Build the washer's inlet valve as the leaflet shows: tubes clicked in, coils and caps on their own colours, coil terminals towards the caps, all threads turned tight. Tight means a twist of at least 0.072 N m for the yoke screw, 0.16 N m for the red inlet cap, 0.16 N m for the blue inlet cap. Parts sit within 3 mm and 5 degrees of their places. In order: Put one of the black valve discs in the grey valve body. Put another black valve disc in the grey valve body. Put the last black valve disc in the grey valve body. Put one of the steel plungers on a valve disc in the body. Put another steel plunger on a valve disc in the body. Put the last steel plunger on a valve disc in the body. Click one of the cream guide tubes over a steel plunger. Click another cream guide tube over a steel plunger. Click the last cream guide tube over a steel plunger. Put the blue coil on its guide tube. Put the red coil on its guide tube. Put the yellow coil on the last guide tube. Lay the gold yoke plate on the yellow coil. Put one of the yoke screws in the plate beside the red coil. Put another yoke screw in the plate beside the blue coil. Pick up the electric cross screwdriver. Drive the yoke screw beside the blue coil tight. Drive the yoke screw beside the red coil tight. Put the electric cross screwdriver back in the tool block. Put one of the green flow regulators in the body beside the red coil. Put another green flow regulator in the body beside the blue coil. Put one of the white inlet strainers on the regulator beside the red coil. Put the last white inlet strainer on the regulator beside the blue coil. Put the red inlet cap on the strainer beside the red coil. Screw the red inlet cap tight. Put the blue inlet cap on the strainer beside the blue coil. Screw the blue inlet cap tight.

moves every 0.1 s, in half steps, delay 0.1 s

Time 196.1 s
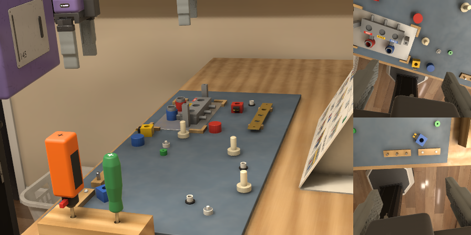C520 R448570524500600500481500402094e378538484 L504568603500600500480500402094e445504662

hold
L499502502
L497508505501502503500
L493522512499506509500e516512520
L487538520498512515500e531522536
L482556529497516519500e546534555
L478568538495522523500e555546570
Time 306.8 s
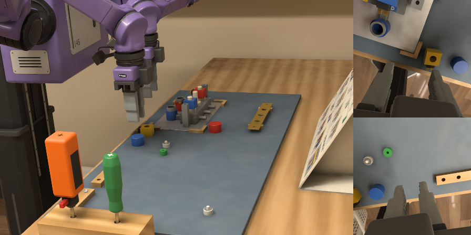C520 R469615557500600500468500405022e406512526 L475616610500600500481500402052e507556686

R480500476501500503500e453564451 L485508474498496499500
R483500475e436642410 L486508477498494499500
R482500472e423724390 L486512477
R483502463e423770409 L488516478
R482502458498502499500e434774451 L490520482
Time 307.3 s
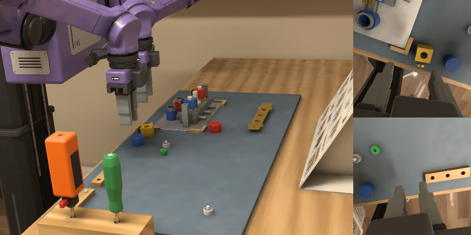C520 R465614552499600501468501405022e394540511 L471618605500600500484500401052e506556681

R481502459e450736490 L492522486
R480500461e456678513 L494522491
R477500462 L494522491
R475502458 L493524489
R473502457 L491524487
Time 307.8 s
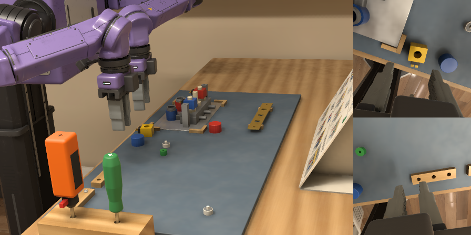C520 R461615544500600501468501405022e384577512 L470623602500600500485500401052e505559678

R460500437e440554531 L493526489e496522488
R437500408e415560548 L495530492
R417512384e394556563 L497526498
R406530375e395550573 L498518499
R416554393e413542570
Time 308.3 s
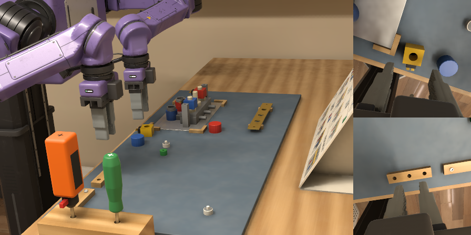C520 R451615529501600501468501405022e369589522 L469628601500600500485500401052e504563676

R437576420e439544563 L500502500
R463578453e462540549
R482566477e477528533
R493542489497500501500e491514518
hold
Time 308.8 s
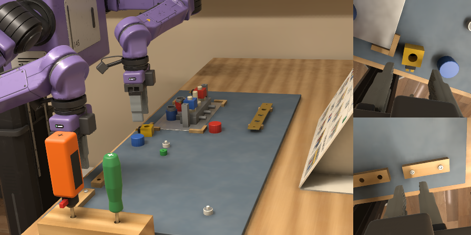C520 R441627516500600501467501405022e362595531 L469628600500600500485500401052e504563676

hold
hold
hold
L507512500
L514524500
L521540501
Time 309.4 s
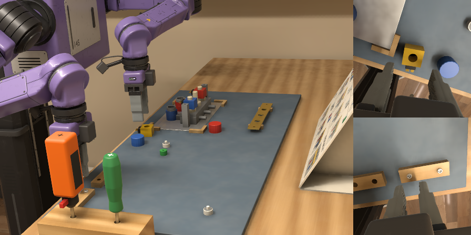C520 R441630515500600500467500405022e361596532 L469629600500600500484500401052e504564676

L519548500
L513546501502502501500e498534503
L507538500
L503522499
L500512500500500500460
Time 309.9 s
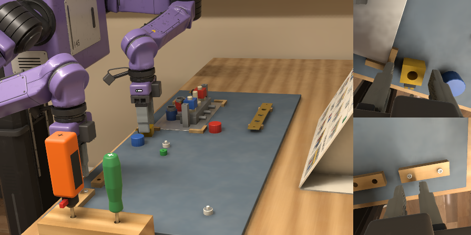C520 R441630515500600500467500405022e361596532 L472638600500600501484501401052e504569677

L500504500498500499460
L499502502498500499466
hold
L500498500
L500484500
